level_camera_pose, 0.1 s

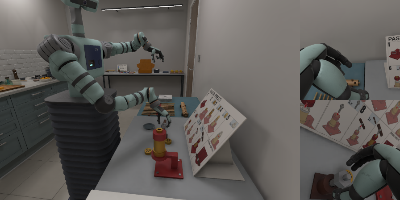R 75 413 781, 0 100 0, 80 0 -60, 48, tips 13 10 104, 18 71 105, 3 71 105. L 59 59 1030, 19 87 -46, -92 0 -39, 34, tips 13 -7 105, 13 -71 105, 5 -36 62. Base. Camera 499, -1 32 95, 100 2 0
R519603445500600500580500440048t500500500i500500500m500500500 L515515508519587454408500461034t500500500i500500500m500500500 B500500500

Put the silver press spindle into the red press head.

R519606445500600500580500440039t500506500i500494500m500497500 Lm500500499
